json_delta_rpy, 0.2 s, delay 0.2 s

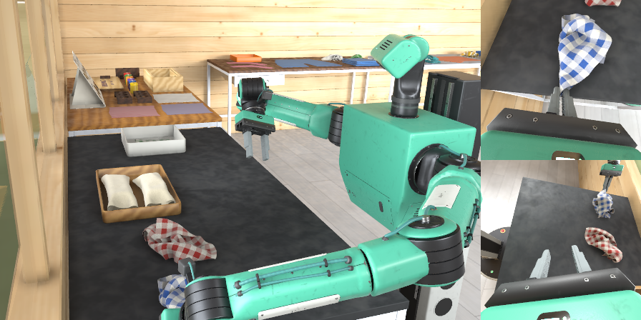R 428 -130 209, 13 64 -76, 94 16 29, 44. L 750 336 21, 8 -62 -78, -99 4 -14, 6. Base. Camera 905 1086 649, -31 -89 -33, -95 32 2

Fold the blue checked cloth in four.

{"left": {"position": {"x": 1.1, "y": 0.1, "z": -0.1}, "grip": 0.01}}
